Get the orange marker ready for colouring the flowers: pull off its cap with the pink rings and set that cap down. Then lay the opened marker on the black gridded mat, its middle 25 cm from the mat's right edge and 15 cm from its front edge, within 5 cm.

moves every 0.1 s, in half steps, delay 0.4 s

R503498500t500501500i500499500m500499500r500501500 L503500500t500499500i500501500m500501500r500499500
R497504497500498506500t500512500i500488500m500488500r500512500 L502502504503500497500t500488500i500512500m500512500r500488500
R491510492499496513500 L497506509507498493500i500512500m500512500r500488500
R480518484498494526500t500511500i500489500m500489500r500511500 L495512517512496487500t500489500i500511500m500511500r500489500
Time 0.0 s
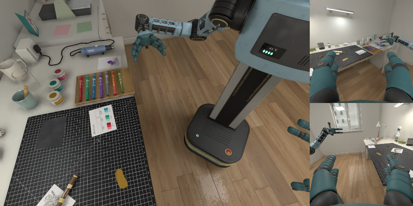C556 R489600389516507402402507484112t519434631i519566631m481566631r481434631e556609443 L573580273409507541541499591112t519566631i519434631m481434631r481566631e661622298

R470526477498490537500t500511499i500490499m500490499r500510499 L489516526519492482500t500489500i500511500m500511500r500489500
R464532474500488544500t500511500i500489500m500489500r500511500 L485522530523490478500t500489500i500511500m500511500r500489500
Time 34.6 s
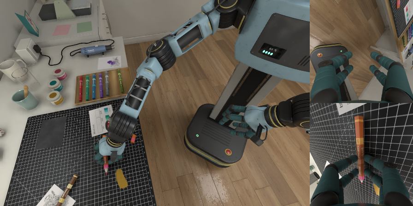C556 R446643291455588484587547515011t519485629i519512629m481513629r481486629e502589370 L560619311456585530429447546040t519528631i519472631m481472631r481528631e647615289

R559412539t500492501i500511501m500510501r500490501
R569404552t500491501i500512501m500511501r500489501
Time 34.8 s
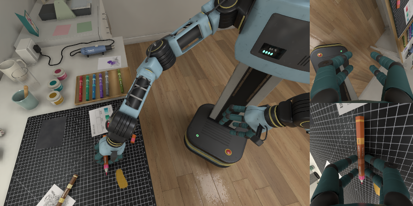C556 R446643291455588483587547515014t519484629i519514630m481515629r481485630e502589370 L560619311456585530429447546040t519528631i519472631m481472631r481528631e647615289

R568408556t500492501i500511501m500510501r500491501
R558420552t500495501m500506501r500494501
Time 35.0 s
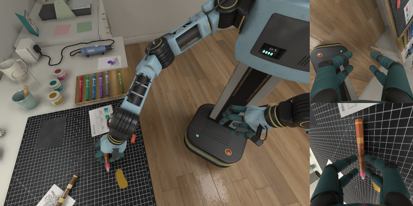C556 R448639293455588483587547514015t519483629i519514630m481515629r481485629e501588373 L560619311456585530429447546040t519528631i519472631m481472631r481528631e647615289

R544442538
R526466525
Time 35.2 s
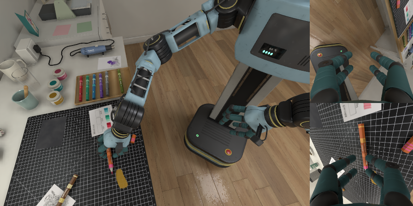C556 R453632295455588483587547514025t519479630i519519630m481520630r481480630e499588377 L560619311456585530429447546040t519528631i519472631m481472631r481528631e647615289

hold
hold
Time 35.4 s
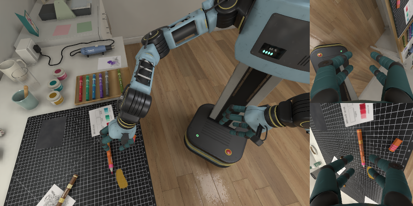C556 R458625300455587483587548514036t519474630i519526631m481525630r481475630e497586383 L560619311456585530429447546040t519528631i519472631m481472631r481528631e647615289

hold
hold
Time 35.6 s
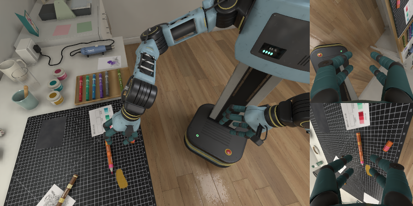C556 R461620303455587483587548514039t519472631i519527631m481527631r481473631e496585387 L560619311456585530429447546040t519528631i519472631m481472631r481528631e647615289

R503498500
hold
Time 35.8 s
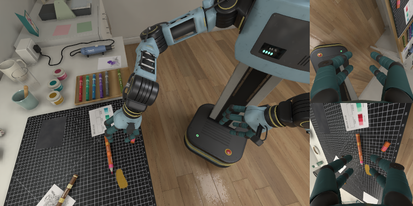C556 R462619304455588483587547514039t519472631i519527631m481527631r481472631e496584388 L560619311456585530429447546040t519528631i519472631m481472631r481528631e647615289

hold
hold
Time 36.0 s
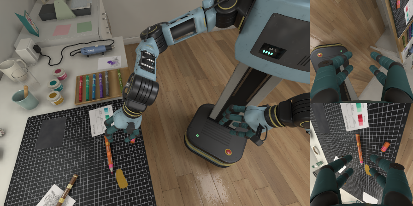C556 R462619304455588483587547514039t519472631i519527631m481527631r481472631e496584388 L560619311456585530429447546040t519528631i519472631m481472631r481528631e647615289

hold
hold
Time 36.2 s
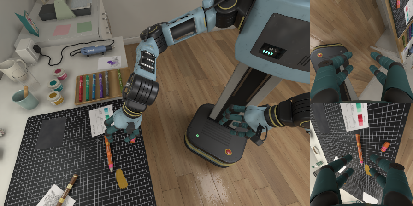C556 R462619304455588483587547514039t519472631i519527631m481527631r481472631e496584388 L560619311456585530429447546040t519528631i519472631m481472631r481528631e647615289

hold
hold
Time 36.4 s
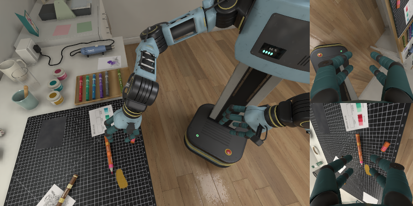C556 R462619304455588484587547514039t519472631i519527631m481527631r481472631e496584388 L560619311456585530429447546040t519528631i519472631m481472631r481528631e647615289

hold
hold
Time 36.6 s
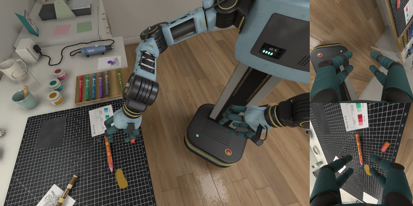C556 R462619304455588484587547514039t519472631i519527631m481527631r481472631e496584388 L560619311456585530429447546040t519528631i519472631m481472631r481528631e647615289

done
